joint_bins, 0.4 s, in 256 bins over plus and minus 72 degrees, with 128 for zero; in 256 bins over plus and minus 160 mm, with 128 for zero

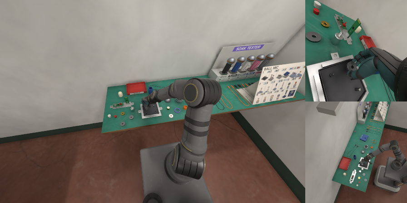R joints 25 29 35 119 22 3 -50, 494 108 823, 0 1 -100, 86 50 0, 26, tips 14 18 105, 21 57 105, 5 56 106. Torso joints 495. Base. Camera 14 145 1462, 62 -12 -78, -18 -98 0

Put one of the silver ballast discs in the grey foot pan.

129 133 128 128 127 124 127 35 127 128 128 127 127 128 128 128 128 128 128 128 128
